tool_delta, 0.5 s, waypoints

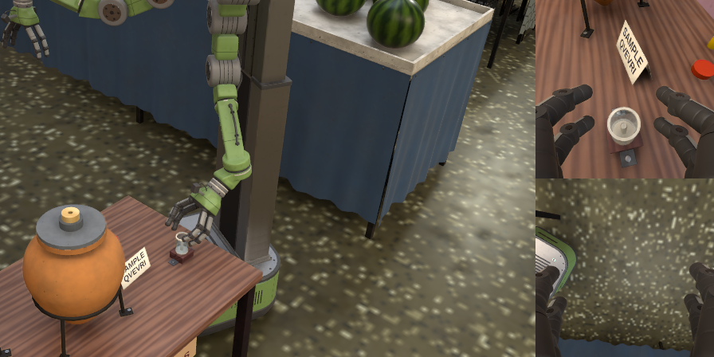R -719 1017 2135, -3 100 -6, -89 0 45, 126, tips 18 -74 147, 18 74 147, -18 74 147, -18 -74 147. L -124 1247 1513, -58 64 -50, -66 0 75, 64, tips 19 39 147, 18 -41 147, -18 -41 147, -18 41 147. Base. Camera 1344, 6 56 82, 99 -10 0

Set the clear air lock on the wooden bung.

R500500500 L489499510500500500470t500487500i500516500m500517500r500484500 B500500500
